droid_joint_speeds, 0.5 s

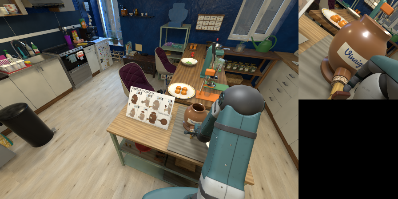R joints 21 34 133 -30 8, 508 -153 978, 13 4 -99, 88 -46 10, 9, tips 16 30 124, 15 64 126, 6 44 74. Torso joints 764. Base. Camera 25 173 1724, 76 0 -65, 0 -100 0

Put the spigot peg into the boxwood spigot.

[-0.02, -0.02, -0.14, 0.37, -0.08, 0.92, 0.000, 0.000, 0.000, 0.000, 0.000, 0.000, 0.000, 0.000, 0.000, 0.000, 0.000, 0.000, 0.000]
